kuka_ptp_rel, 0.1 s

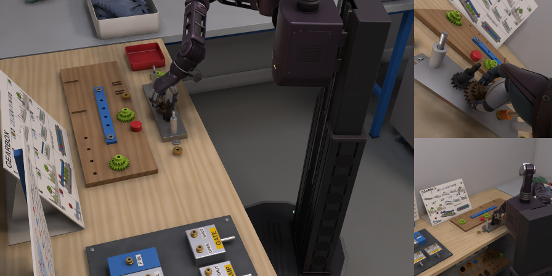R joints 86 39 -116 122 -149 61 -92, 452 -62 51, 0 0 -100, 96 29 0, 40, tips 13 12 104, 20 65 105, 5 66 105, -8 33 55, -18 33 50. Torso joints 704. Base. Camera 362 1374 1131, -3 -76 -65, -100 1 3

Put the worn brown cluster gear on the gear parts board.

GRIP(35.8)
SET_thumb({thumb_x 1.0, thumb_y -2.5, thumb_z 0.0})
SET_index({index_x 0.1, index_y -1.9, index_z 0.0})
SET_middle({middle_x 0.0, middle_y -1.8, middle_z 0.0})
